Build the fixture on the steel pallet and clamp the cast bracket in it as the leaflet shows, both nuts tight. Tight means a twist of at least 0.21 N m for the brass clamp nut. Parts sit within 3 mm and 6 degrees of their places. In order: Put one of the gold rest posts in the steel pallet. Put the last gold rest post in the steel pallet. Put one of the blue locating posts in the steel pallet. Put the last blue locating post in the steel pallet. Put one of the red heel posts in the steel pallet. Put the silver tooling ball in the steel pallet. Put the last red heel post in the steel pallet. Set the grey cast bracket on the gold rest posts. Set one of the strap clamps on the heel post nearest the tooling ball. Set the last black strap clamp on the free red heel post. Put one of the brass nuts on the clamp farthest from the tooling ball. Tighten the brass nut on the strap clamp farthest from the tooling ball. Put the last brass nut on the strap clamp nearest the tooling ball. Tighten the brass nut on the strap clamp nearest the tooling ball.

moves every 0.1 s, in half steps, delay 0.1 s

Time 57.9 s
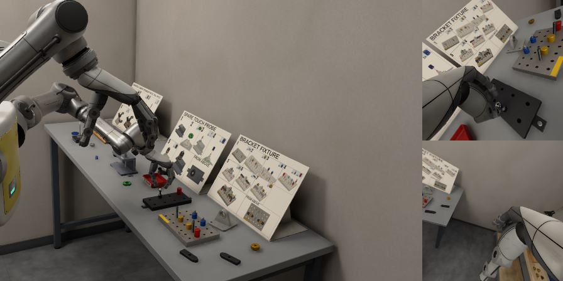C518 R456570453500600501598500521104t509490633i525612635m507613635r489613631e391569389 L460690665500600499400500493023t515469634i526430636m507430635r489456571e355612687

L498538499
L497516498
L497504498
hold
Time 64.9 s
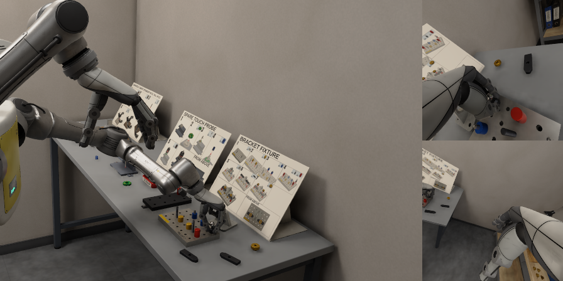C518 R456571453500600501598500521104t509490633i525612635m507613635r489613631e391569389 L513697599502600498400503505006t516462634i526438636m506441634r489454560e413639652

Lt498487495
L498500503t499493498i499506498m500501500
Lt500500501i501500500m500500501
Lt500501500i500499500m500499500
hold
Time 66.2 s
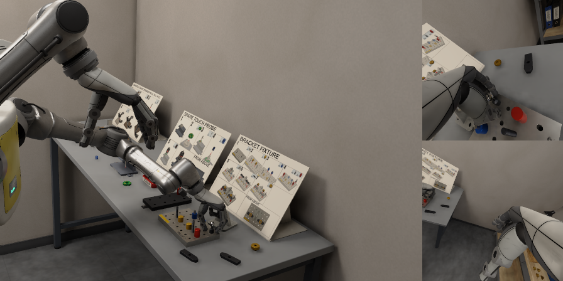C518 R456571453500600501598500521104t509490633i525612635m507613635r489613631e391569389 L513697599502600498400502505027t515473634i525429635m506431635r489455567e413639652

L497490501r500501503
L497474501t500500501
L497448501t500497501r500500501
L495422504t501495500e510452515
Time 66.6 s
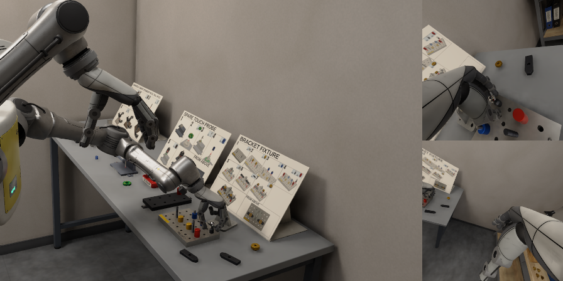C518 R456571453500600501598500521104t509490633i525612635m507613635r489613631e391569389 L513692599503600498400503505027t515473635i526430636m506430635r489457571e413636653

L487424527
L473448563
L460476593
L455490606501502503500
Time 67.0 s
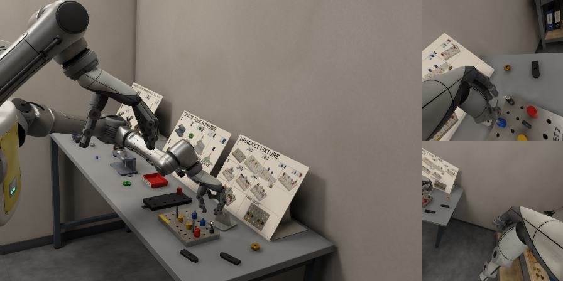C518 R456571453500600501598500521104t509490633i525612635m507613635r489613631e391569389 L510681607503600498400503504023t515469634i526430636m506430635r489456571e410629659

L455496606e441472554
L457496602e439470550
L455500601e439472546
L455502601
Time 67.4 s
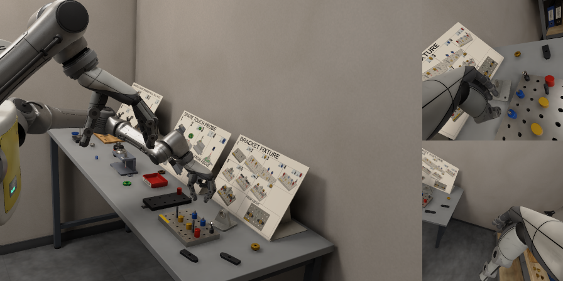C518 R456571453500600501598500521104t509490633i525612635m507613635r489613631e391569389 L499681631502600499400502505023t515469634i526430636m506430635r489456571e393622673

L455504601502500501500
L457504602
L457508602501500503500
L457510602
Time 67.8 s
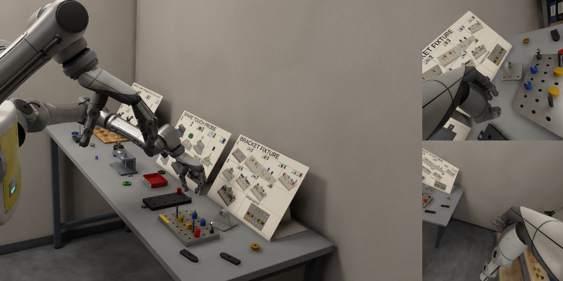C518 R456571453500600501598500521104t509490633i525612635m507613635r489613631e391569389 L492682649501600499400502506023t515469634i526430636m506430635r489456571e383619679

L455514601
L456516600502500501500e456476516
L462526586e473484510
L470536568
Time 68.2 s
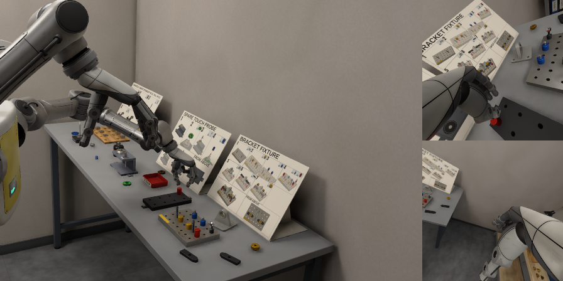C518 R456571453500600501598500521104t509490633i525612635m507613635r489613631e391569389 L483685670500600500400500506023t515469634i526430636m506430635r489456571e373614683

L480544542
L490542517
L496530502
hold
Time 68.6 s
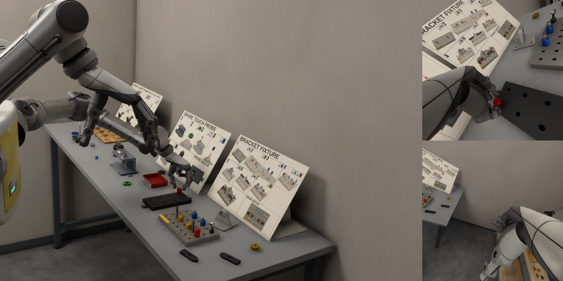C518 R456571454500600501598500521104t509490633i525612635m507613635r489613631e391569389 L479694678500600500400500506023t515469634i526430636m506430635r489456571e370615684

hold
hold
L498498499
hold
L500498496
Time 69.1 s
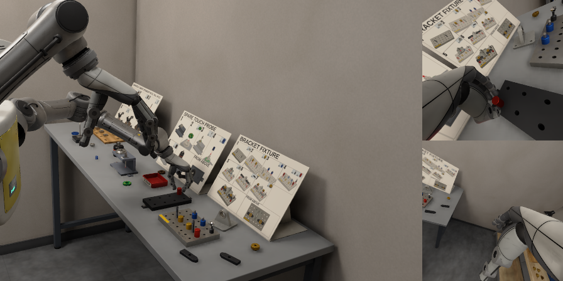C518 R456571453500600501598500521104t509490633i525612635m507613635r489613631e391569389 L479695678500600500400500506023t515469634i526430636m506430635r489456571e370616684

L500498496
hold
hold
L498502499t500499500i500503500m500501500
L497504498t501496500i500506500m500505500
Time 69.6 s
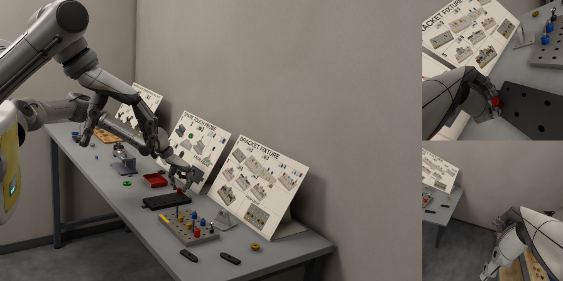C518 R456571453500600501598500521104t509490633i525612635m507613635r489613631e391569389 L480695677500600500400500506023t515469634i526430636m506430635r489456571e371616684

Li500506500
Lt501496500i500506500m500505500
Lt500501500i500502499m500505500
Lm500505500
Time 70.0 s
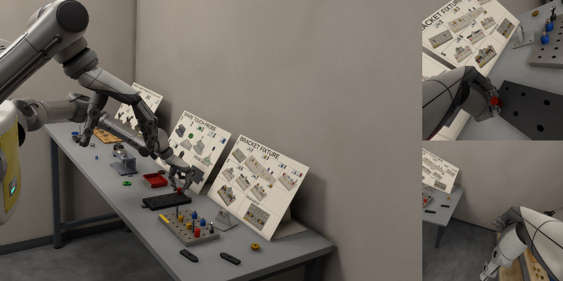C518 R456571453500600501598500521104t509490633i525612635m507613635r489613631e391569389 L480695677500600500400500506015t516466634i526435636m506435635r489456571e371617684

Lm500505500
Lm500505500
Lt500497499m500501499
L498496499t501491498i499503499m500502498r500500498
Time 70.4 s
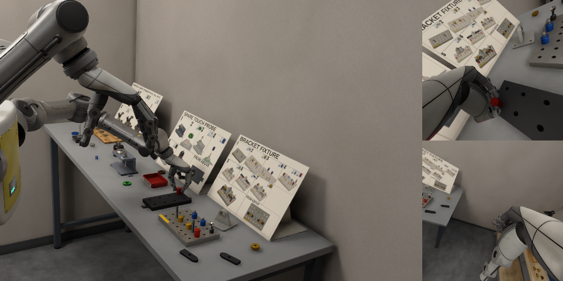C518 R456571453500600501598500521104t509490633i525612635m507613635r489613631e391569389 L480695677500600500400500506014t515468634i526436635m506440636r489456571e371617684

L498482499t501486496i498505498m500504497r500500497
L499464495t501486496i498506498m500506497r500500497
L496456470t500490498i499505499m500504498r500500497
L493456440t500491498r500500497
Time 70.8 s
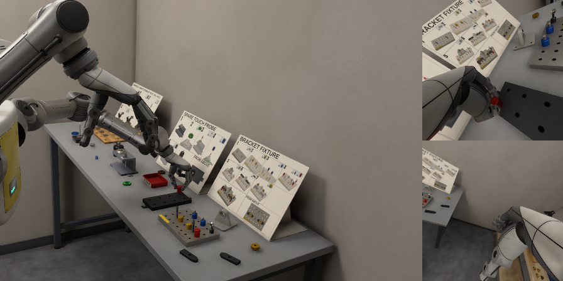C518 R456571454500600501598500521104t509490633i525612635m507613635r489613631e391569389 L480692677500600500400500506011t516465634i525435635m507440635r489456569e370615684

L492466417t500490498i499507498m500505498r500500497
L492478405t500489497r500500497
L491490400t501487496i499508497m499506497r500499497
L491494400t501486496m499507497r500499497e520516493
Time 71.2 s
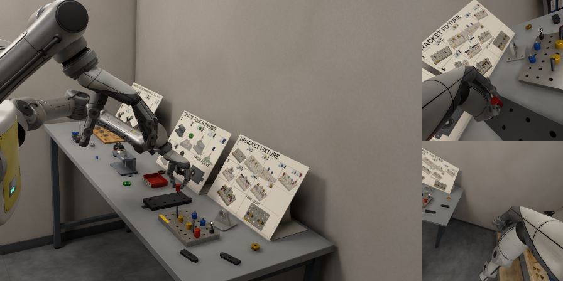C518 R456571453500600501598500521104t509490633i525612635m507613635r489613631e391569389 L479685662500600500400500506012t516465634i526436635m507440635r489456565e369614684

L491498400t501486496
L493502401t500486496m500505498r500499498
L491508407t500487496
L492514417t500487496i498509497r500499499
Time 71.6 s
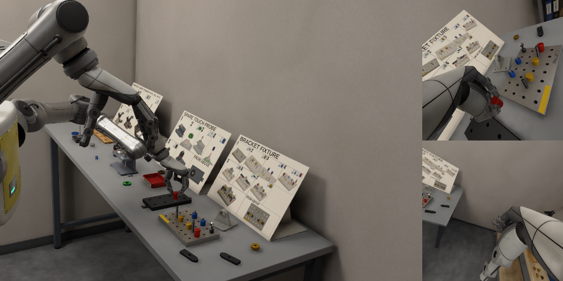C518 R456571453500600501598500521104t509490633i525612635m507613635r489613631e391569389 L477685641500600500400500506010t516465634i526436635m506442634r489455562e374619683

L496520447t500487496r500499499
L496524475t500487496
L497516494t500487496
Lt499492497i498506498m500502499
